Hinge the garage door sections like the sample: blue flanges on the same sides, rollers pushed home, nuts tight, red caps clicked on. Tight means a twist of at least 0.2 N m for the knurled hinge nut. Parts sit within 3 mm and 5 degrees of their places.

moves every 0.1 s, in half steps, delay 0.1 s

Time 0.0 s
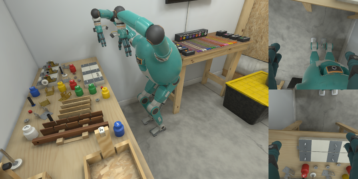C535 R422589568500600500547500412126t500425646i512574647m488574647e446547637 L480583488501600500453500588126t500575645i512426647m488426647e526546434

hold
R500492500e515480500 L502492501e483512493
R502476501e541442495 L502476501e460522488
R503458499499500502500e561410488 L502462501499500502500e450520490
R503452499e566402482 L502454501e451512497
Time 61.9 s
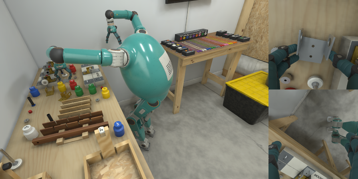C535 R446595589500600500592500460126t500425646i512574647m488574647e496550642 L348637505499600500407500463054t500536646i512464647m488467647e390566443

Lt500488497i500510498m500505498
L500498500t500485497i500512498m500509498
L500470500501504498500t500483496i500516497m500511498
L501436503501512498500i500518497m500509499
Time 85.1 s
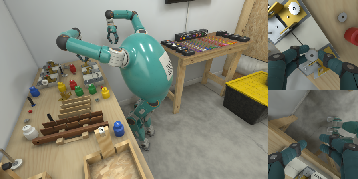C535 R446595589500600500592500460025t500478645i512520647m488520647e496550642 L385614550500600499401500512016t500516645i512484646m488482646e392554476

L541484575502434501500
L536508569501434498500
L530538558501434498500
L520560536500442500500
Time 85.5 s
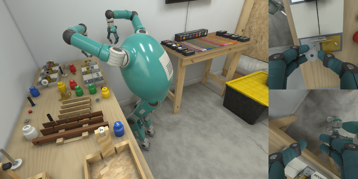C535 R446595589500600500592500460025t500478645i512520647m488520647e496550642 L392614563501600500405500469016t500516645i512484646m488482646e397554490

L509568515502456501500
L501550503502476501500
L498520499
L500504500500498500500
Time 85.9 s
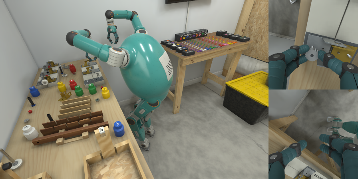C535 R446595588500600500592500460025t500478645i512520647m488520647e496550642 L394626566500600500417500445016t500516645i512484646m488482646e396557492

hold
hold
L502500496
L504504495
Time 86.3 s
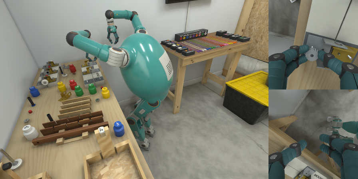C535 R446595589500600500592500460025t500478645i512520647m488520647e496550642 L394626566500600500417500445016t500516645i512484646m488482646e396557492

L503508497
L501510498
L500512500
L500512500
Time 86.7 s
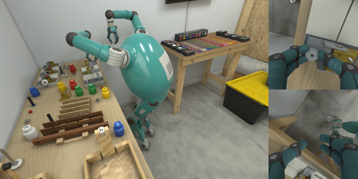C535 R446595589500600500592500460025t500478645i512520647m488520647e496550642 L395628566500600500417500444016t500516645i512484646m488482646e396558492

L500512500
L500510500
L500508500
hold
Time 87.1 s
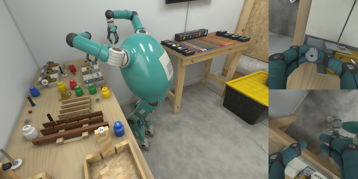C535 R446595589500600500592500460025t500478645i512520647m488520647e496550642 L395631566500600500417500445016t500516645i512485646m488482646e395559492

hold
L500500500500524500500
L500500500500548500500
L500500500500556500500
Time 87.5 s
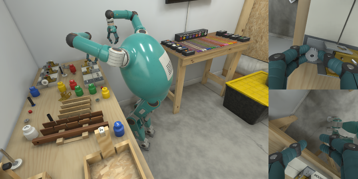C535 R446595589500600500592500460025t500478645i512520647m488520647e496550642 L395631566500600500408500460016t500517645i512485646m488482646e395560492

L500500500500552500500
L500500500500534500500
hold
hold
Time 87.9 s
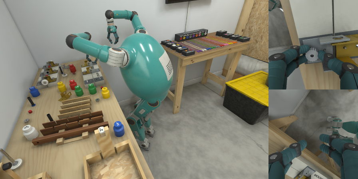C535 R446595589500600500592500460025t500478645i512520647m488520647e496550642 L394630566500600500401500484016t500517645i512485646m488482646e395561492

L501498503t500493498i500504499m500507498
L504498502498500499500t500498499i500501499m500502499
L523498492500504500500t500501500i500499500m500499500
L537498489500500500500t500501500i500498500m500498500e501482492
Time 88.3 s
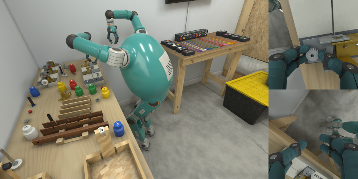C535 R446595589500600500592500460025t500478645i512520647m488520647e496550642 L395630566501600500401501484018t500519645i512485646m488483646e395561491

L523500518500460500500t500498499
L495500550500420500500m500499500
L471500540501428498500t500492498
L458500507501460498500t500489497
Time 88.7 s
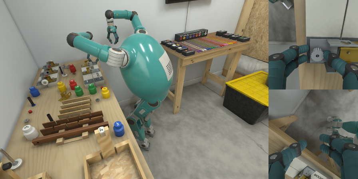C535 R446595588500600500592500460025t500478645i512520647m488520647e496550642 L396630570500600499413500451028t500527647i512483646m488481646e397560497

L469500474500510500500t500491497
L491498459502552501500t500498499i500499500
L508502454499572502500t500501500
L516502461499570502500i500510497
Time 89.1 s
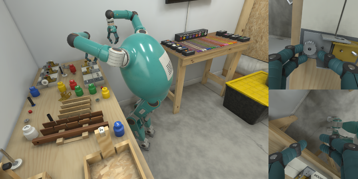C535 R446595589500600500592500460025t500478645i512520647m488520647e496550642 L392630566501600501407501464024t500517644i512474648m488478647e394560491

L532504481497540501500t500502501i500508498
L541500510500502500500i500502500m500508499
L523500544500452500500i500499501m500503500
L490500561500416500500m500501500
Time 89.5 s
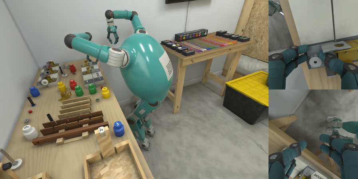C535 R446595588500600500592500460025t500478645i512520647m488520647e496550642 L398630564500600499402500481024t500523646i512483646m488481646e395560492

L467500545501428498500m500499500
L458500507501462498500t500491498
L469500474502512501500t500493498
L491500459502552501500t500499500
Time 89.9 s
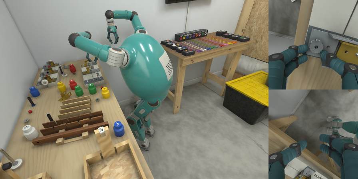C535 R446595589500600500592500460025t500478645i512520647m488520647e496551642 L391630570501600500418500443023t500520645i512479647m488481647e396561495

L507502456499570502500
L520502463497570501500i500511497e490490466
L534502480497542501500t500501500i500508497m500507498
L541500510500504500500i500502499m500508498
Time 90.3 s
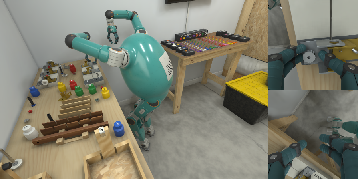C535 R446595588500600500592500460025t500478645i512520647m488520647e496550642 L396630562500600500401500488022t500519645i512482646m488478647e394559488

L520500545500452500500t500501500m500503499
L488500560500416500500i500498501m500501500
L467500545501428498500m500499501
L458500507501462498500t500491498
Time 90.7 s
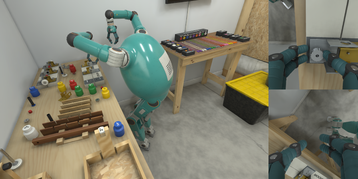C535 R445595588500600500592500460025t500478645i512520647m488520647e496550642 L396630570500600499413500450028t500527647i512482646m488481646e397560497

L469500474500510500500
L491500458502552501500t500498500
L510502454500572500500t500501500i500506499
L518502462499570502500i500511498
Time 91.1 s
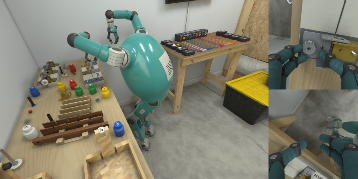C535 R446595589500600500592500460025t500478645i512520647m488520647e496550642 L392630566501600501407501464027t500519645i512473648m488477648e394560490

L534502481497542501500i500508498m500507498
L541500510500504500500i500502499m500509497
L523500544500452500500i500499500m500503499
L488502560500416500500
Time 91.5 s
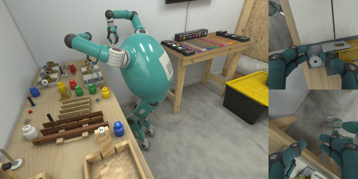C535 R446595588500600500592500460025t500478645i512520647m488520647e496550642 L398630564500600500402500481025t500524646i512482646m488481646e395559492

L467500543501428498500t500494499
L458500507501462498500t500490498
L468500474500510500500
L489500459500552500500t500498500
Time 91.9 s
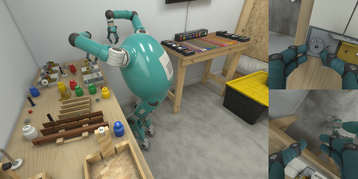C535 R446595589500600500592500460025t500478645i512520647m488520647e496550642 L391630569501600500415501447024t500519645i512475648m488481646e396561495

L510502454499572502500t500501500
L520502461499572502500i500511498e488490461
L534504480497542501500i500509498
L541500510500504500500i500503499m500508498
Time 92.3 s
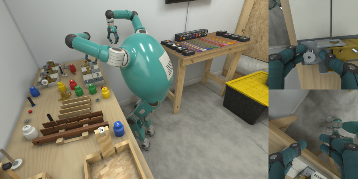C535 R446595588500600500592500460025t500478645i512520647m488520647e496550642 L396630562500600500401500487023t500520645i512481646m488479647e394559489

L520500545500452500500i500499500m500503499
L488500560500416500500t500499500m500501500
L467500543503428499500t500494499m500499500
L458500509501456498500t500491498
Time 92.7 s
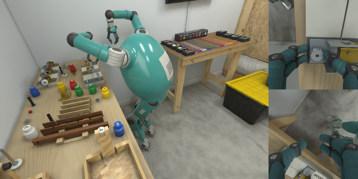C535 R445595588500600500592500460025t500478645i512520647m488520647e496550642 L396630570500600499413500450029t500527647i512481646m488481646e397560497

L466498493500480500500
Lt500499499
Lt500501501i500502500
hold
